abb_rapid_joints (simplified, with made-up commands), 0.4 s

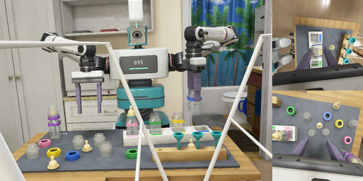R joints 128 41 -121 105 -72 74 55, 487 -203 1014, 18 0 -98, 0 -100 0, 72. L joints 124 43 -112 93 115 -91 -31, 477 237 1052, 0 0 -100, 97 23 0, 49. Torso joints 343. Base. Camera 1524 50 1285, -98 -5 -18, -4 100 -5
T_ROB_R: MoveAbsJ [128.0,41.3,-120.5,104.5,-72.4,74.1,55.4], v10, fine, tool0;
T_ROB_R: g_MoveTo 72.1;
T_ROB_L: MoveAbsJ [124.4,42.8,-112.4,92.9,114.5,-90.8,-31.0], v10, fine, tool0;
T_ROB_L: g_MoveTo 48.6;
Set_torso [342.5];
Set_base [0.0,0.0,0.0];

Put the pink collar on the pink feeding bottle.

T_ROB_R: MoveAbsJ [122.8,52.7,-123.3,98.6,-75.1,77.3,39.9], v300, fine, tool0;
T_ROB_L: MoveAbsJ [122.0,51.0,-116.0,102.4,109.1,-85.7,-38.0], v200, fine, tool0;
T_ROB_L: g_MoveTo 45.2;
Set_torso [344.2];
